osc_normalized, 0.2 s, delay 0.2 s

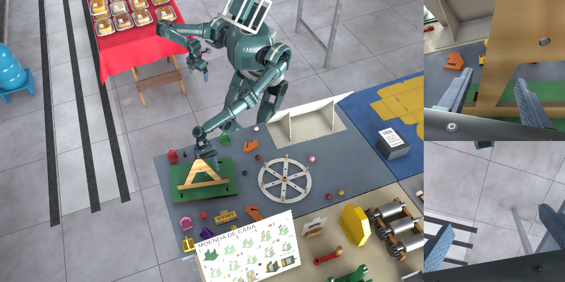R 328 -127 259, 0 0 -100, 0 100 0, 110. L 706 296 134, 49 79 -36, 69 -61 -38, 55. Base. Camera 1328 1038 1631, -40 -46 -79, -67 74 -9

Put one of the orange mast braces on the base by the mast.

[0.000, 0.000, 0.000, 0.000, 0.000, 0.000, -1.00, -0.071, -0.103, 0.047, 0.000, 0.000, 0.000, 0.00, 0.000, 0.000, 0.000]
